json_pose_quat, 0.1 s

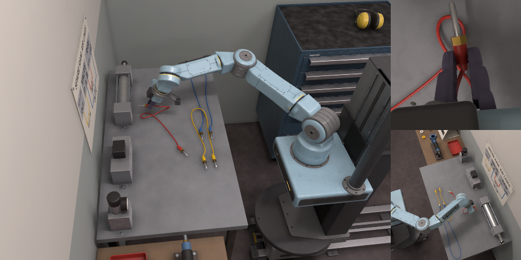R 726 -231 69, 45 -12 -88, 0 -99 14, 12. Camera 693 922 1143, -10 -67 -73, -99 12 2
{"arm": {"position": [0.726, -0.231, 0.069], "rotation": [0.068, 0.970, 0.018, 0.231], "gripper": 0.012}}

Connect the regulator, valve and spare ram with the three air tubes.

{"arm": {"position": [0.731, -0.224, 0.064], "gripper": 0.000}}
